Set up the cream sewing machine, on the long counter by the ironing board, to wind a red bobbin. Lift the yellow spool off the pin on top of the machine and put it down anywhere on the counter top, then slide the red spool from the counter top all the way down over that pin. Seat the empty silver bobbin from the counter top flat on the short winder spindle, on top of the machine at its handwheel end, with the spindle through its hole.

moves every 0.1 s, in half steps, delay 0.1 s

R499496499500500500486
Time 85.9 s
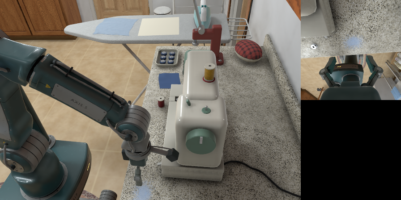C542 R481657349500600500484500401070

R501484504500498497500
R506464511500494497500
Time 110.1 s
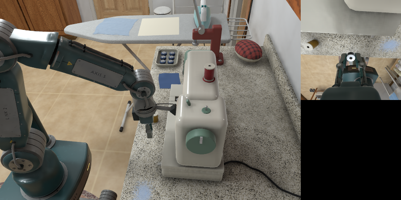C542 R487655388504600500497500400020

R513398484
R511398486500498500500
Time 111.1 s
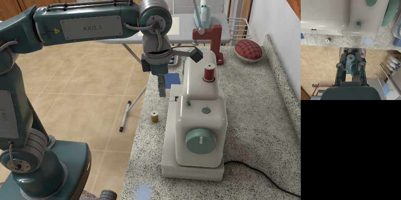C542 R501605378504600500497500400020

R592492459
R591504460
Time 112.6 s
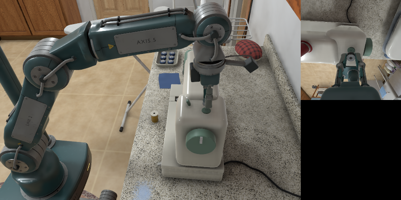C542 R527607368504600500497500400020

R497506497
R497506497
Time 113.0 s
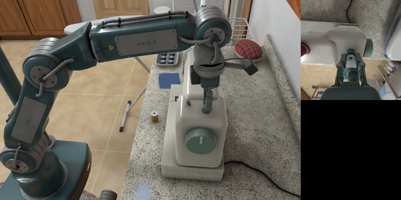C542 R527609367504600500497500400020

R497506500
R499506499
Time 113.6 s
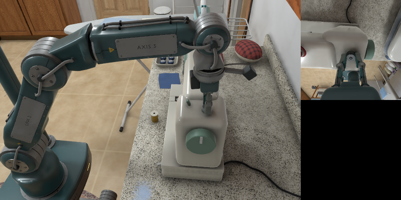C542 R527612367504600500497500400020

hold
hold
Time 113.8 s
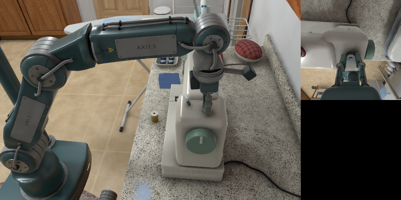C542 R527612367504600500497500400020

R499500499500498500516
hold
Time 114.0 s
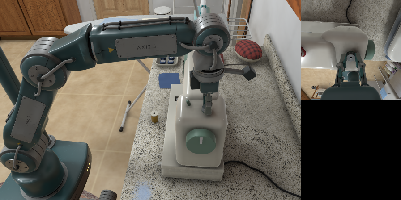C542 R527612367504600500498500400020

hold
hold
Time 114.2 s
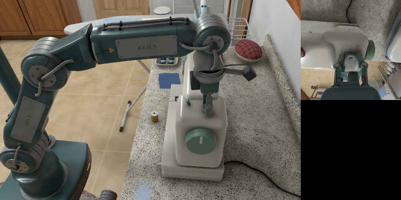C542 R527613367504600500498500400029

hold
hold
R497486497
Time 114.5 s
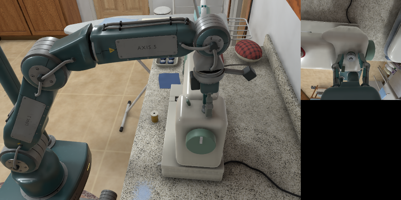C542 R527613367504600500498500400036

R497466497
R482446499500500500534
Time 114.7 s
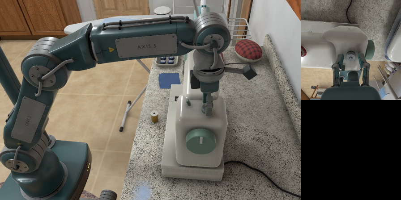C542 R527611367504600500498500400036

R455434500
R429442500
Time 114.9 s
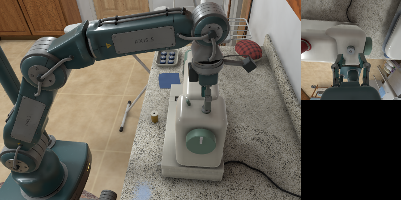C542 R524605368504600500498500400042

R412464500
R415482500
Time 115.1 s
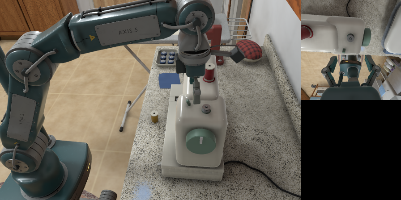C542 R516600368504600500498500400069

R435488500
R462492499
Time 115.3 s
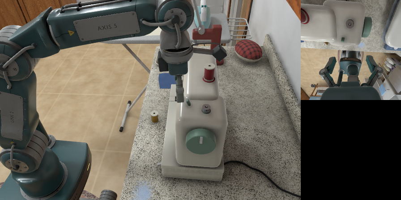C542 R507598368504600500498500400070

R483494500
hold
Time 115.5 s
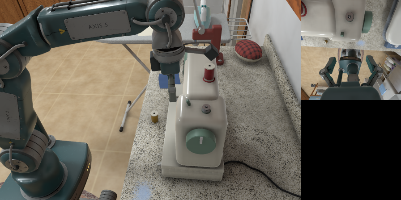C542 R505598368504600500498500400070

hold
R497498497
hold
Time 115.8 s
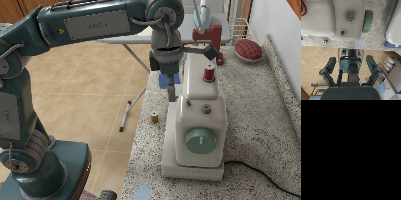C542 R504598368504600500498500400070

hold
hold
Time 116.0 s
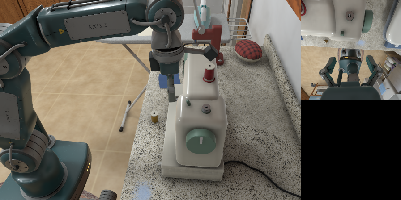C542 R504598368504600500498500400070

hold
hold
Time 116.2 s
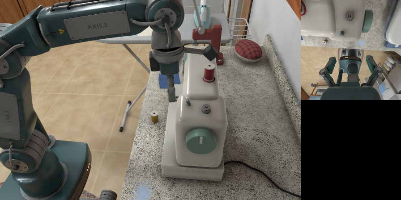C542 R504598368504600500498500400070

hold
hold
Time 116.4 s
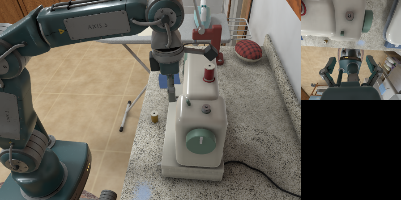C542 R504598368504600500498500400070

hold
hold
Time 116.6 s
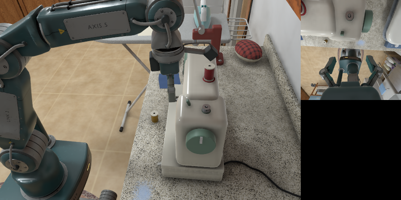C542 R504598368504600500498500400070

done
